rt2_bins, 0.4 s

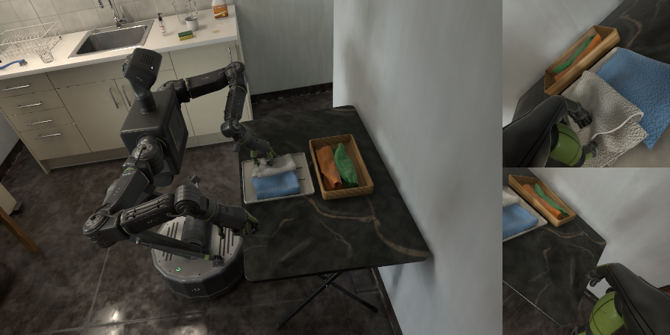R 358 -510 179, 0 0 -100, 99 16 0, 80, tips 15 -1 124, 24 94 126, 7 94 125, -10 41 66, -21 39 59. L 429 -43 33, 1 0 -100, -100 0 -1, 29, tips 15 -28 124, 23 -72 125, 6 -70 125, -10 -40 65, -22 -40 59. Base. Camera 525 -1177 1029, -10 74 -66, 99 0 -15

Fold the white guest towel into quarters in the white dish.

0 128 128 128 128 128 128 42 128 128 128 128 128 128 128 128 128 128 128 128 128 128 128 127 128 128 128 128 128 205 128 131 129 128 129 128 128 128 128 128 128 126 128 127 127 128 128 128
